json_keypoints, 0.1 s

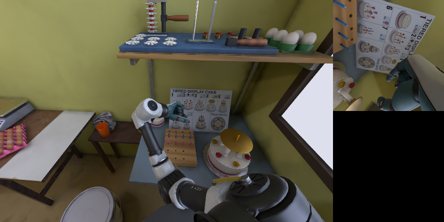R 391 -366 271, -58 -71 -39, 81 -51 -29, 21, tips 15 21 125, 15 72 125, 7 44 74, -10 40 66, -21 39 60. Base. Head -32 40. Camera 65 -47 699, 65 -40 -65, -53 -85 0
{"arm": {"points": [460.9, -280.3, 317.9, 374.0, -355.5, 277.5, 407.7, -376.5, 265.3], "thumb": [15.4, 21.3, 124.6], "index": [15.0, 71.8, 125.3], "middle": [6.6, 43.7, 74.3], "ring": [-9.5, 40.4, 65.8], "little": [-21.5, 39.2, 59.5]}, "base": [0.0, 0.0, 0.000], "head": [-0.558, 0.700]}

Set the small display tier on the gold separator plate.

{"arm": {"points": [465.9, -282.1, 318.7, 380.0, -356.6, 275.1, 413.6, -377.1, 263.4], "thumb": [15.5, 21.4, 124.6], "index": [15.1, 71.4, 125.2], "middle": [6.5, 43.8, 74.5], "ring": [-9.6, 40.4, 65.6], "little": [-21.4, 39.3, 59.6]}}
